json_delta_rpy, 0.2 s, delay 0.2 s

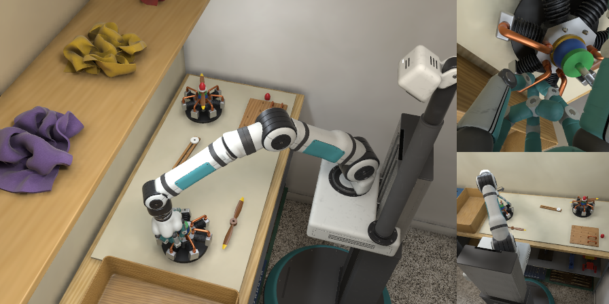R 587 328 118, -15 -2 -99, -98 10 14, 7, tips 0 -9 146, 110 -36 130, 6 11 148, -7 10 148, 20 7 93. Base. Camera 173 1082 1487, 19 -64 -74, -96 -28 0

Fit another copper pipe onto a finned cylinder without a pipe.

{"arm": {"grip": 0.14, "thumb": {"thumb_x": 0.0, "thumb_y": -1.4, "thumb_z": 0.5}, "middle": {"middle_x": 0.2, "middle_y": -0.5, "middle_z": -0.3}, "ring": {"ring_x": -0.2, "ring_y": 0.4, "ring_z": -0.3}}}
